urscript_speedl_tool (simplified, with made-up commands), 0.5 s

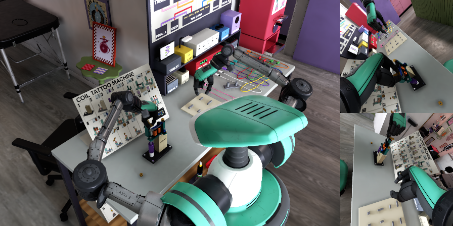R 147 830 1125, 0 100 0, -98 0 -21, 15, tips 15 26 125, 15 68 125, 6 43 74, -10 40 66, -21 39 59. L -80 853 935, 4 100 3, -71 5 -70, 1, tips 15 -35 124, 16 -56 125, 6 -45 63, -10 -43 56, -22 -42 51. Base. Camera 1950, 0 65 76, 100 0 0

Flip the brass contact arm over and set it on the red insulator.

right: speedl(in_tool([0.000, 0.000, 0.000, 0.00, 0.00, 0.00]), a=5)
right: rq_move(217)
right: set_thumb([0.000, 0.000, 0.000])
right: set_index([0.000, 0.000, 0.000])
right: set_middle([0.000, 0.000, 0.000])
right: set_ring([0.000, 0.000, 0.000])
right: set_little([0.000, 0.000, 0.000])
left: speedl(in_tool([-0.001, -0.002, -0.014, 0.00, 0.00, 0.00]), a=5)
left: rq_move(255)
left: set_thumb([0.000, 0.000, 0.000])
left: set_index([0.000, 0.000, 0.000])
left: set_middle([0.000, 0.000, 0.000])
left: set_ring([0.000, 0.000, 0.000])
left: set_little([0.000, 0.000, 0.000])
set_base([0.000, 0.000, 0.000])
